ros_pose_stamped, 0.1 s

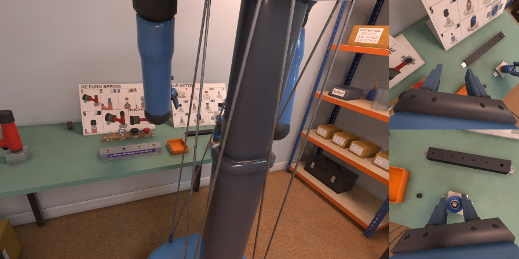R 412 -194 86, 43 20 -88, 42 -91 0, 36. L 565 42 201, 35 -36 -87, -71 -71 0, 56. Base. Camera -538 319 603, 84 -33 -43, -33 -94 8
right_pose: {position: {x: 0.4121, y: -0.1940, z: 0.0862}, orientation: {x: -0.947, y: -0.211, z: -0.238, w: 0.051}}
right_gripper: {position: 0.0357}
left_pose: {position: {x: 0.5647, y: 0.0416, z: 0.2010}, orientation: {x: 0.892, y: -0.370, z: 0.238, w: 0.101}}
left_gripper: {position: 0.0559}
base: {forward: 0.0000, left: 0.0000, turn_left: 0.000}

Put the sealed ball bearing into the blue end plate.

right_pose: {position: {x: 0.4119, y: -0.1934, z: 0.0895}, orientation: {x: -0.947, y: -0.210, z: -0.238, w: 0.051}}
left_pose: {position: {x: 0.5650, y: 0.0415, z: 0.2010}, orientation: {x: 0.892, y: -0.370, z: 0.238, w: 0.101}}
base: {forward: 0.0001, left: 0.0000, turn_left: 0.000}
